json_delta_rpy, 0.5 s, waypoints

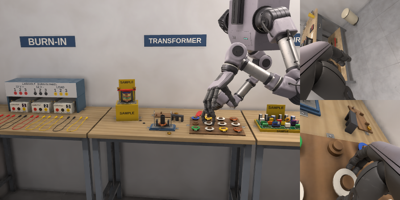R 97 -333 20, 0 0 -100, 50 -87 0, 54, tips 15 11 125, 24 80 125, 5 80 125, -11 40 65, -27 38 58. L 361 395 351, -16 28 -95, -99 -2 16, 96, tips 15 12 123, 26 -105 124, 5 -106 125, -16 -106 122, -40 -102 103. Base. Camera 866 1434 686, -20 -95 -26, -98 21 -2

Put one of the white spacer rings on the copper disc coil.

{"right": {"position": {"x": 1.1, "y": -0.4, "z": 18.7}, "rotation": {"roll": 0.0, "pitch": 0.0, "yaw": 0.5}, "grip": 0.41, "thumb": {"thumb_x": 0.2, "thumb_y": 4.5, "thumb_z": 0.0}, "index": {"index_x": 0.0, "index_y": -2.2, "index_z": 0.0}, "middle": {"middle_x": 0.0, "middle_y": -1.9, "middle_z": -0.1}, "ring": {"ring_x": 0.0, "ring_y": -0.1, "ring_z": -3.0}, "little": {"little_x": 0.0, "little_y": 1.0, "little_z": -3.1}}, "left": {"position": {"x": -0.1, "y": 0.0, "z": 0.1}, "rotation": {"roll": -0.3, "pitch": -0.2, "yaw": -0.1}}, "base": {"forward": 0.1, "left": 0.1, "turn_left": 0.0}}
